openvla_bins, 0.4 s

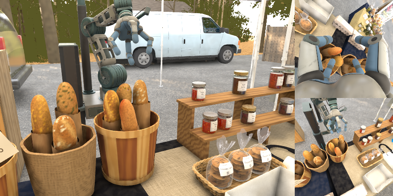R -51 -170 797, 20 85 -50, -96 7 -25, 92, tips 0 -56 157, 55 0 157, 0 56 157, -55 0 157. Camera 1319, 0 -96 -29

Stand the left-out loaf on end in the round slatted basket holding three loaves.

done
